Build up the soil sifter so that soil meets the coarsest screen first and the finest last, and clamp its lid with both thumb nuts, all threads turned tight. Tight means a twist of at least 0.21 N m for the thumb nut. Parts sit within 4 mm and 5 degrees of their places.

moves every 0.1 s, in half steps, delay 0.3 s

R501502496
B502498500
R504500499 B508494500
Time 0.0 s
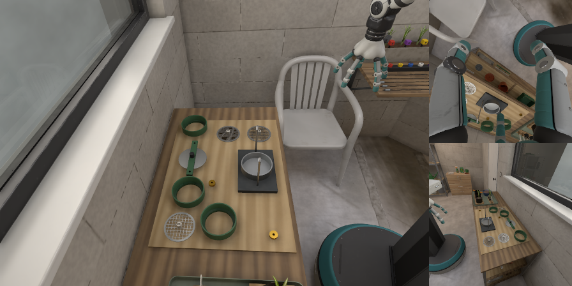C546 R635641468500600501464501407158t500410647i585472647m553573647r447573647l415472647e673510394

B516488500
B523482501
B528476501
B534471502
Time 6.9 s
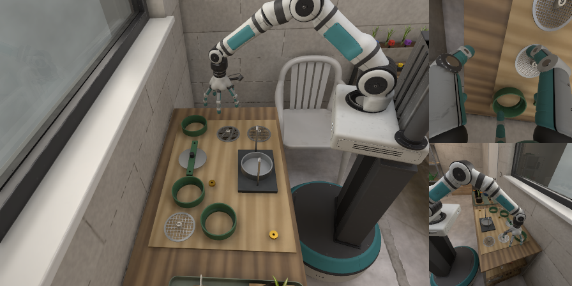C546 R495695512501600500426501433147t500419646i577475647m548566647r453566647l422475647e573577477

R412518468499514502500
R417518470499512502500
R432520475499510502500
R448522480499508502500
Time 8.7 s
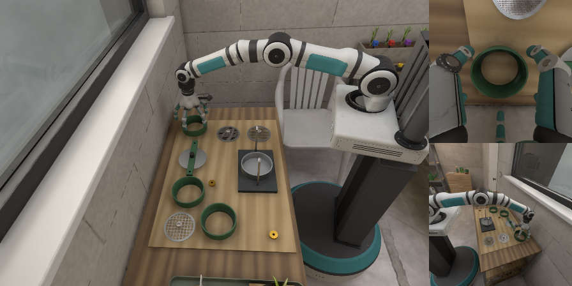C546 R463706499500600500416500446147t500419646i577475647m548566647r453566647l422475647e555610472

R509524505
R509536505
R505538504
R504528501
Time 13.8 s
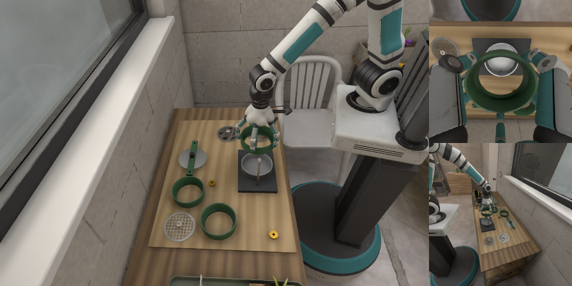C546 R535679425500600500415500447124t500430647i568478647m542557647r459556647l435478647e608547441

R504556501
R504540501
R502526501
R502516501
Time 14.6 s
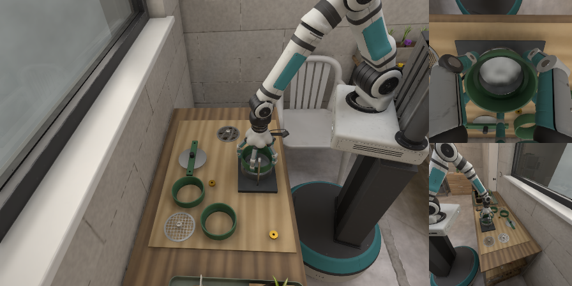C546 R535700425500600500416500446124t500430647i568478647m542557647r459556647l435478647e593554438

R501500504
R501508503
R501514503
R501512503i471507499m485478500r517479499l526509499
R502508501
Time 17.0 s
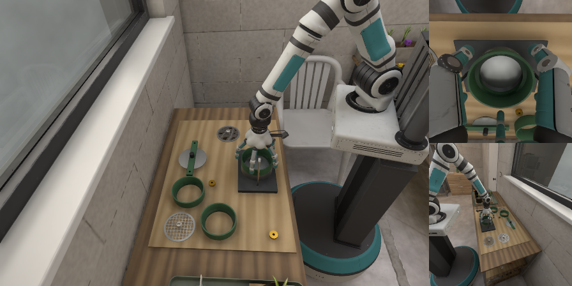C546 R535700425500600500416500446150t500417647i580474647m549567647r452566647l422474647e593554438

hold
hold
R502472501t500503500i497501500m499498500r501498500l502501500
R501444503t500507500i494502500m497495500r503495500l506502500
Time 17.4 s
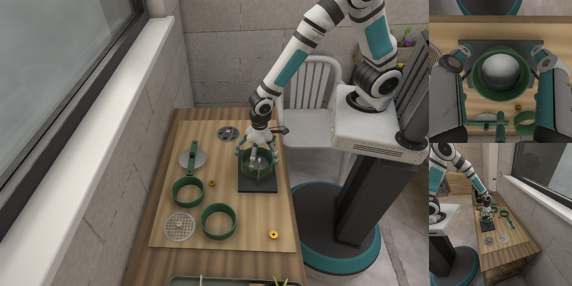C546 R535697425500600500416500446150t500417647i579475647m548567647r452567647l421474647e595553438

R501420509t500510500i491503500m495493500r505493500l509503500
R496410518500502500500t500510500i490503500m494492500r506492500l510503500
R485414537t500507500i490503500m494492500r506492500l510503500
R476428557t500505500i489503500m494492500r506492500l510503500
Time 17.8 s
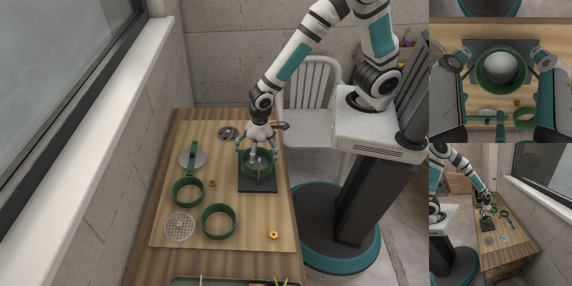C546 R535687426500600500416500446137t500424647i573477647m545562647r455562647l427476647e602549440

R468452576t500505500i489503500m494492500r506492500l510503500
R463476589t500506500i489504500m494492500r506492500l510503500
R461498595t500507500i489504500m494492500r506491500l510504500
R461510595t500508500i489504500m494491500r506491500l511504500
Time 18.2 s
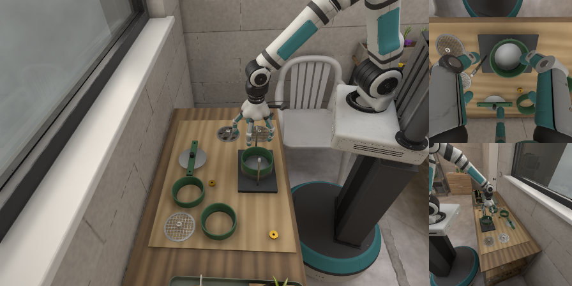C546 R529671437500600500415500447116t500432647i560480647m538553647r462552647l439480647e609546445

R461514595t500508500i489504500m493491500r507491500l511504500
R462514593t500508500i489504500m493491500r507491500l511503500
R463520591t500509500i489504500m493490500r507491500l511503500
R463528589t500510500i489503500m493490500r507490500l511504500
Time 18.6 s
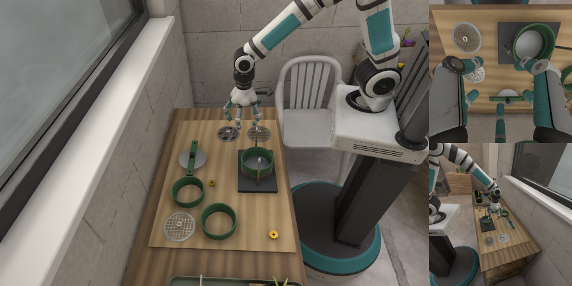C546 R520673457501600499415500447093t500442647i547485647m531542647r469542647l452484647e601549451

R465542583t500510499i489503499m493490499r507490499l511504499
R470556576t500511499i489503499m493491499r507490499l511504499
R477572560t500511500i489503500m493491500r507491500l512504500
R483584545t500511500i496501500m494491500r504494500l505501500
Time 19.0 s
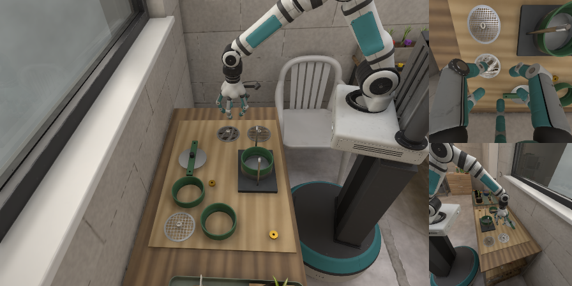C546 R511679477501600499415500447066t500453647i534489647m522531647r478531647l464489647e591556459

R491588527t500511500i496502500m497496500r503496500l505501500
R497584514t500511500m498497500r502496500l503501500
R501574504t500501499i496502498m497496498r503496498l505502498
R502560501t500505497i488504495m493490495r508489495l512504495
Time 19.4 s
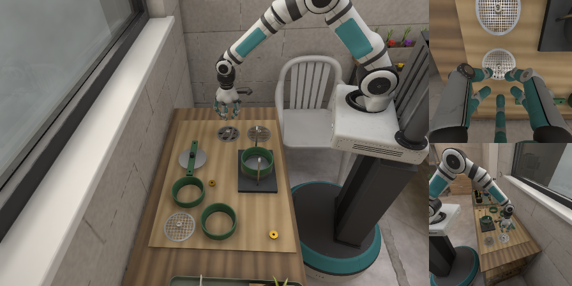C546 R507697487501600499415500447042t500467646i525491647m515521647r484522647l474491647e579566466

R502542501t500502500i500500501m500499500r501500500l501500500
R502526501i503499502
R504512501t500501502
R502502501t500502499i497501498m498498498r502497498l503501498
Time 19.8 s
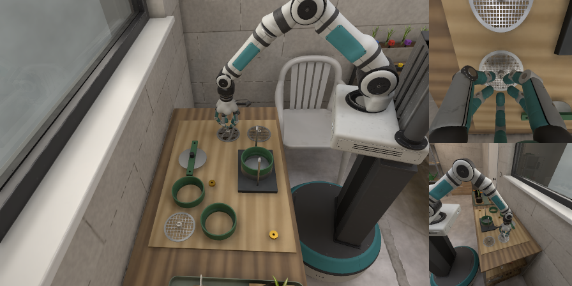C546 R506711487500600500415500447027t500474645i518494644m511515644r489515644l482494644e573573468

Rt500501500i501499500m501501500r499501500l499500500
hold
R502500501t500500501
R503508499i501500501r499501501
R503518499l499500501
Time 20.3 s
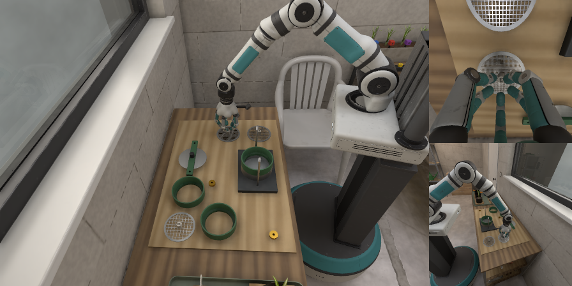C546 R506713487500600500415500447031t500475646i522493646m514518646r487519646l478493646e572574468

R503526499
R502528501
R502522501
R502514501
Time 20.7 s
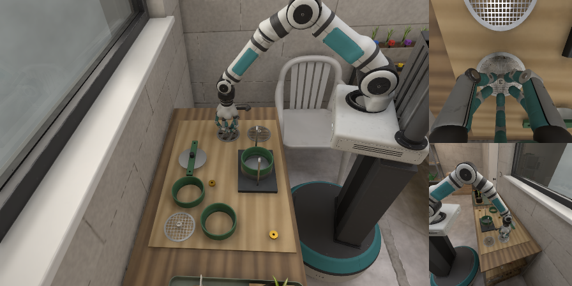C546 R506717487500600500415500447033t500475647i523493647m515519646r486520647l477493647e570577468

R502506501
hold
hold
hold
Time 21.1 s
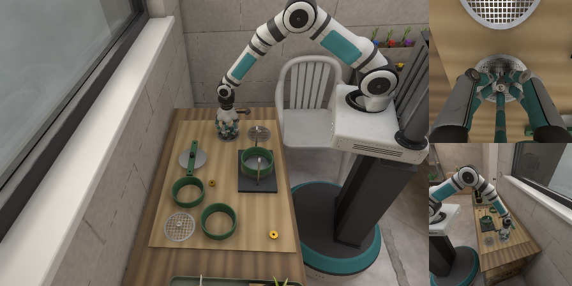C546 R506721487500600500415500447033t500475647i523493647m515519646r486520647l477493647e569579469

Rt500504500i496501500m498498501r502497500l504501500
Rt500505500i495502500m497497501r503496500l505502500
Rt500505500i495502500m497496500r503496500l505502500
Rt500505500i495502500m496495500r503496500l506502500
Rt500505500i495502500m496495500r503496500l506502500
Rt500505500i494502500m496495500r503495500l506502500
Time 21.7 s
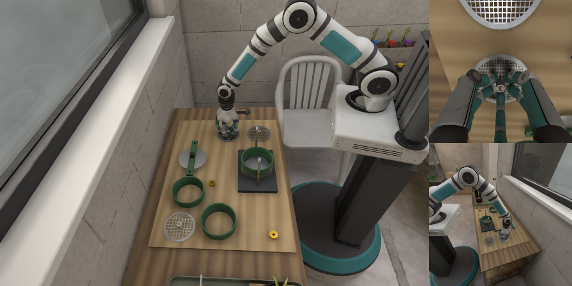C546 R506721487500600500415500447027t500479647i520494647m513518647r488517647l480494647e569579469

Rt500505500i494502500m496495500r503495500l506502500
Rt500500499i499500499m499499499r503495500l502500499
Rt500504497i492502495m496493495r504495496l508502495
Rt500511494i484505490m490486490r509488491l516505490
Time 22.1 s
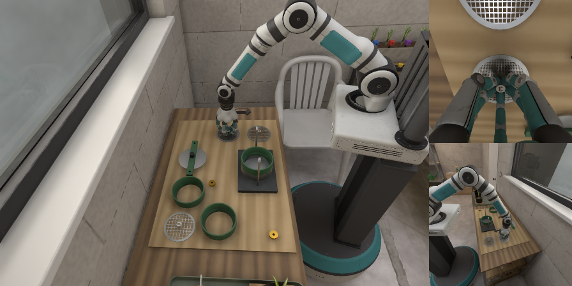C546 R506721487500600500415500447016t500484647i515496648m509513648r491513647l485496648e569579469

Rt500517491i477507485m486481485r513483485l523508485
Rt500517490i476508484m486481485r513482485l523508484
R502488501
R502476501l522506485
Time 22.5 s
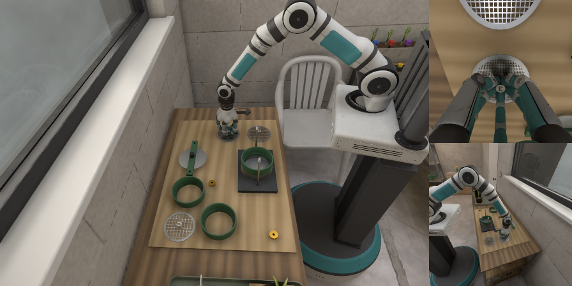C546 R506721487500600500415500447013t500485646i514496647m508512647r492511647l487496647e569579469

R504458501i476506484
R504440501
R503422499
R503406497
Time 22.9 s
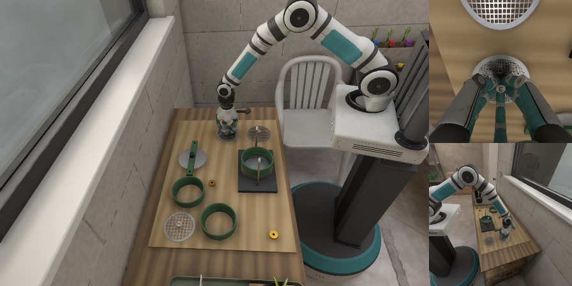C546 R506718487500600500415500447012t500486646i514496647m508512647r492511646l487496647e571576468

R508400490
R512402479
R517408463
R526418450
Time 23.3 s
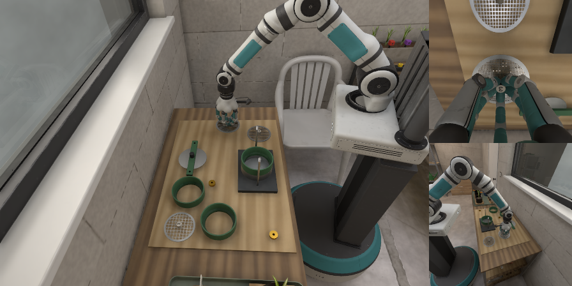C546 R507700486500600500415500447012t500486646i514496647m508512647r492511646l487496647e580565465

R532432437
R536446426
R538456418
R540466414
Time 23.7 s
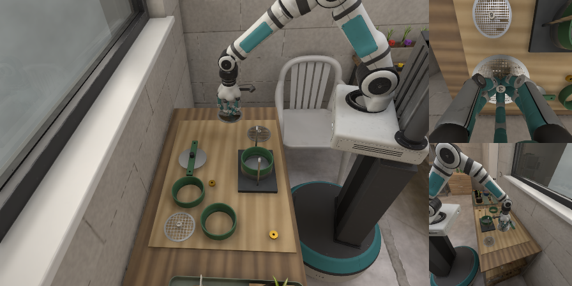C546 R511681477500600500415500447012t500486646i514496647m508512647r492511646l487496647e591555458

R542472413
R543474411
R543476411
R543480411
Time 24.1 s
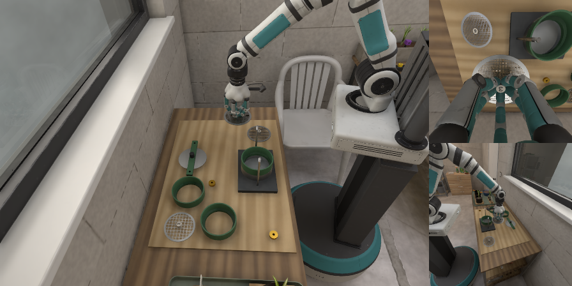C546 R519673459500600500415500447012t500486646i514496647m508512647r492511646l487496647e602549451

R542498415
R538522418
R532548431
R525572451
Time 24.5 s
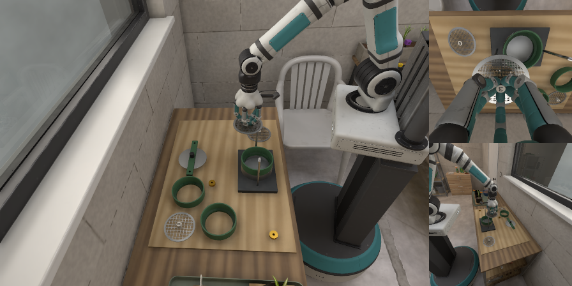C546 R528668439500600500415500447012t500486646i514496647m508512647r492511646l487496647e611545445

R515580474m487480485r513483486l522505485
R508576490
R503562499
R504548501
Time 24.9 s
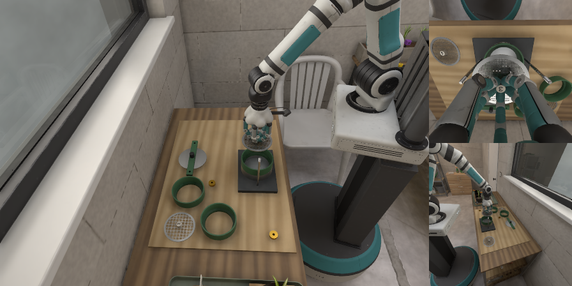C546 R535681426500600500415501447012t500486646i514496647m508512647r492511646l487496647e605548441

R504532501
R504520501
R502512501
hold
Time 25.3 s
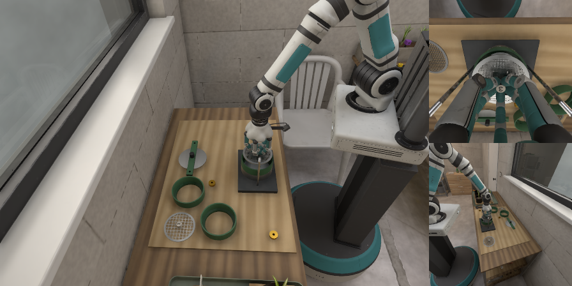C546 R535694425500600500415500447012t500486646i514496647m508511647r492511646l487496647e596552439

hold
hold
R503500503
R501504503500498500500
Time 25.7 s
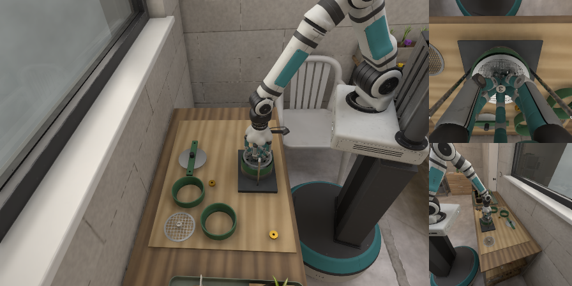C546 R535697425500600500415500447012t500486646i514496647m508511647r492511646l487496647e595553438

R501512503
R502518501
R504522501
R502524501
R502524501
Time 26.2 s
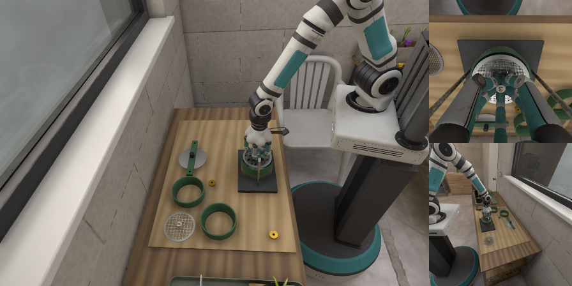C546 R535699425500600500416500446012t500486646i514496647m508511647r492511646l487496647e593554438

R502520501
R504516501
R501510503
R501504503
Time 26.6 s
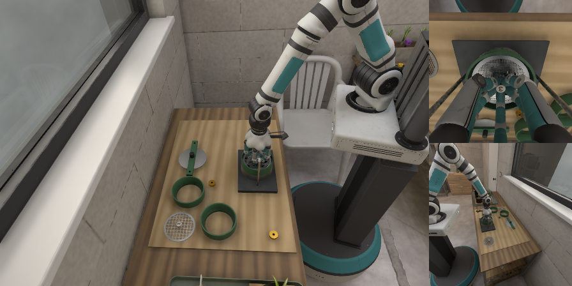C546 R535704425500600500416500446012t500486646i514496647m508511647r492511646l487496647e589557437

hold
hold
Rt501512493i481505489m491485490r510487490l517504490
R504496501t500504498i493502497m497495497r504495497l506501497
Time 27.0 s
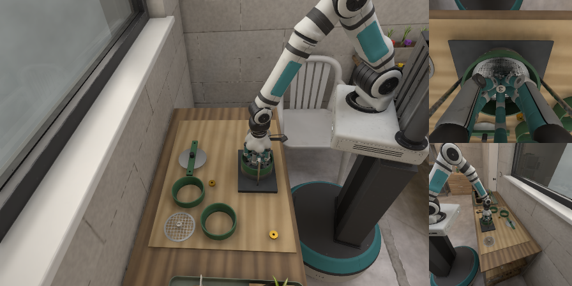C546 R535707425500600500416500446012t500486646i514496647m508511647r492511646l487496647e588558437

Rt500499500i501500500m500501500r500501500l499500500
hold
R502498501t500500499m500500499r500500499
Rt500500499i500500499m500500499r500500499l500500499
R502494501t500497499i502499499m502502499r498502499l498499499
R502488501t500493500i507497499m504506500r496506500l492497499
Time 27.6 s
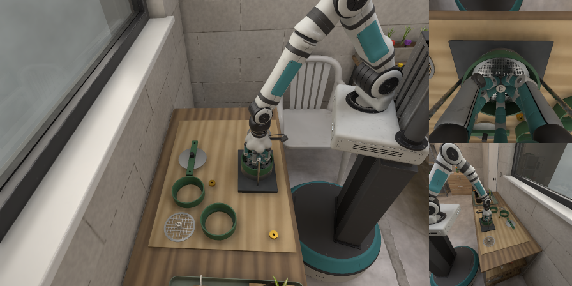C546 R535707425500600500416500446016t500484646i516496647m510513647r491513647l485496647e588558437

R502476501t500490500i510496499m506508500r494508500l490496499
R502462501t500489500i510496500m506509500r493509500l489496500
R502442501t500489501i510497501m506509500r493509501l489496501
R503424499t500489501i510497501m507509500r493509501l489497501
R496410492t500489500i511497500m507509500r493510500l489497500
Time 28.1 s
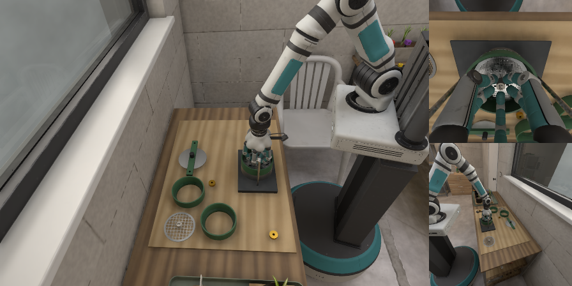C546 R535703425500600500416500446032t500475646i523493646m514519646r487519646l478493646e591555438

R487404481t500489500i511496500m507509500r493510500l489496500
R475410462t500489500i511496500m507510500r493510500l489496500
R464424445t500489500i511496500m507510500r493510500l489496500
R452448431t500489500i511496500m507510500r493509500l489496500
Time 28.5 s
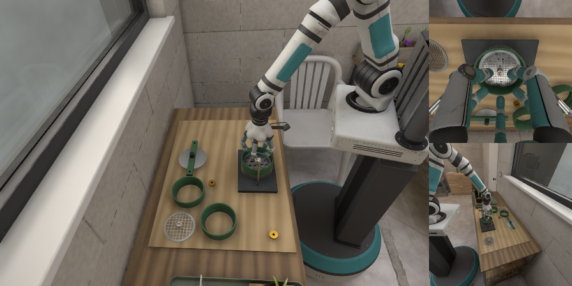C546 R534686424500600500415500447059t500461647i535489647m522530646r479530647l465489646e603548440

R446470422t500489500i511496500m507509500r493509500l489496500
R441486419t500489500i511496500m507509500r493509500l489496500
R442496417t500489500i511497500m507510500r493510500l488497500
R442500415t500489500i511497500m507510500r493510500l488497500
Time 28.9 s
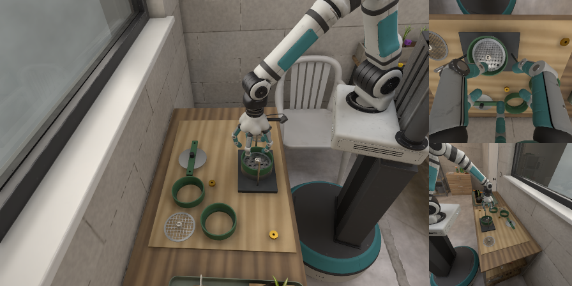C546 R525672410500600500415500447087t500447647i548484647m530541646r470541647l452484647e602550435

R442500415t500489500i512497500m507510500r493510500l489497500
R442502417t500489500i512496500m507509500r493509500l489496500
R444508417t500489500i511496500m507509500r493509500l489496500
R447522421t500489500i510496500m506509500r494509500l489496500
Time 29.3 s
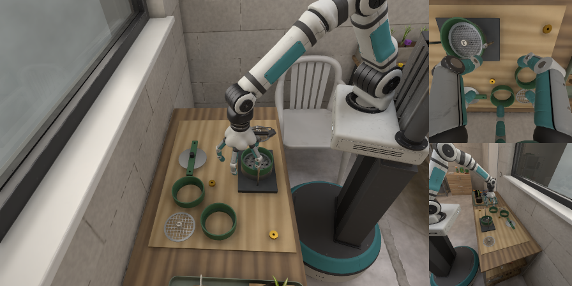C546 R512671392501600500415501447115t500433647i561480647m538553647r462553647l438480647e591558426

R449540426t500494500
R459562440i504499499r498503499
R471580456
R484588473
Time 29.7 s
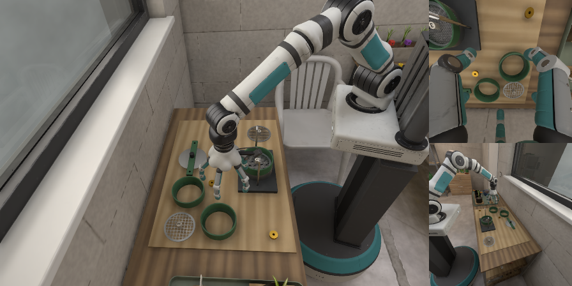C546 R499675373501600501416501446143t500419647i575475647m546564647r454564647l424475647e579572416

R493588489
R499576497
R502562501
R504542501
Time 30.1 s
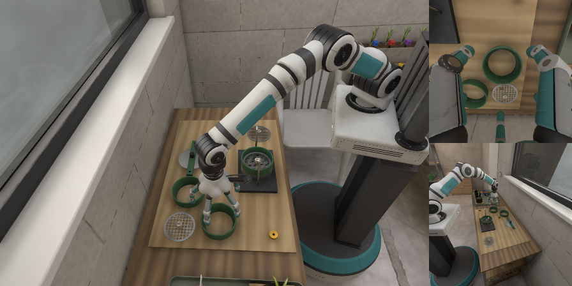C546 R493693364501600500416501446146t500418647i577475646m547566647r453566646l422475647e572586410

R503528503
R501512503
hold
hold
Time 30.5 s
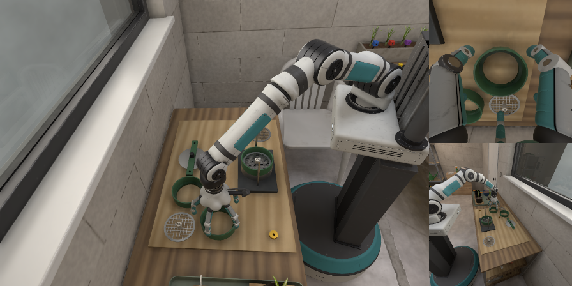C546 R493705364501600500416501446147t500418647i578475646m547566647r453566646l422475647e569591408

hold
R504510501
R504524501
R504536501
R502536501
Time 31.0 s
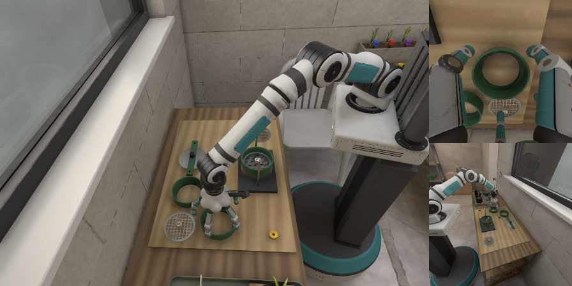C546 R493707364500600500416500446147t500418647i578475646m547566647r452566646l422475647e569592408

R502530501
R504518501
R504506501
hold
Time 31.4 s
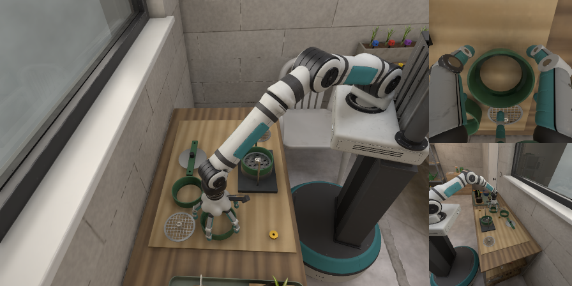C546 R493715364501600500416500446147t500418647i578475646m547566647r452566646l422475647e567597407

hold
Rt500504499i496501500m499498499r502497500l502501499
Rt500506499i495502500m498496499r503495500l504501499
Rt500505500i495502500m498496500r503495500l504501500
Rt500503500i495502500m497495500r503495500l505502500
Ri495502500m496495500r504495500l505502500
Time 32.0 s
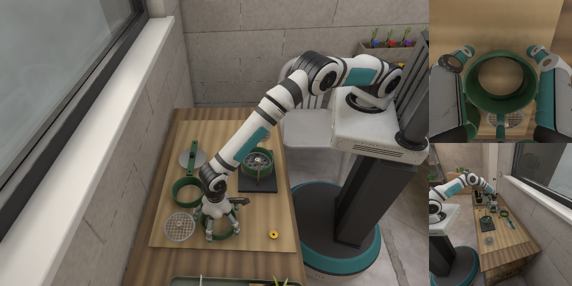C546 R493717364500600500416500446142t500421647i575476646m547564647r454564646l424475647e567597407

Rt500502500i494501500r504495500l505502500
Rt500502500i494501500m496496500r504495500l505502500
Rt500503500i499500500m496495500r501499500l505502500
Rt500502500m499499500l501500500
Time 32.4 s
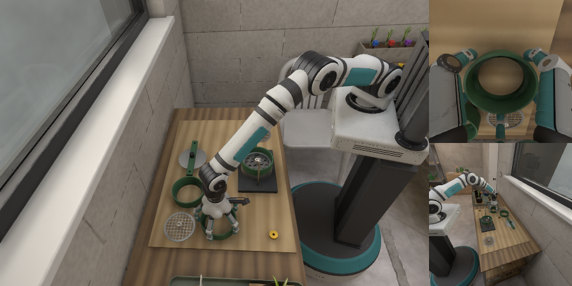C546 R493717364500600500416500446130t500425646i570478646m543559646r458558646l430477646e567597407

Rt500505501i489504501m494492501r507491501l510503501
Rt500513501i478508500m488483500r513482500l520506500
Rt500518501i471510499m483476499r518476499l528509500
R502490501l527509499
R502476501t500518500m484478499
R504454501
R504434501i472509499
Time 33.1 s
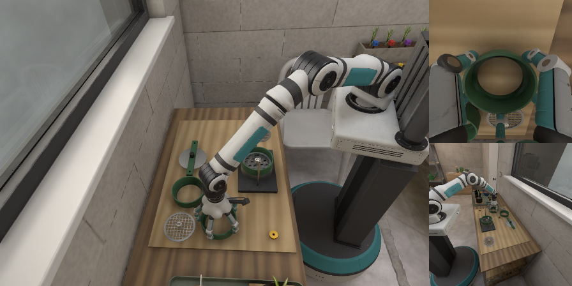C546 R493716364500600500416500446124t500428647i567478646m541556646r459555647l433478647e567597407

R503416503
R504402506
R510396514
R519396525
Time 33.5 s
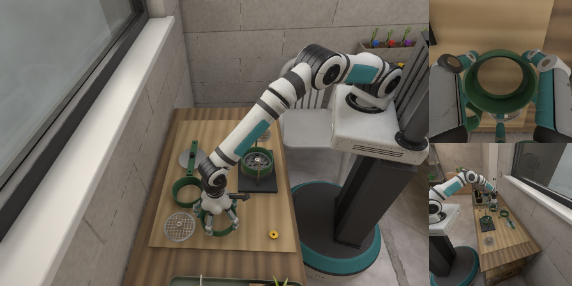C546 R493706364500600500416500446124t500428647i567478646m541556646r459555647l433478647e570589409

R531406540
R541418554
R548432565
R555448576
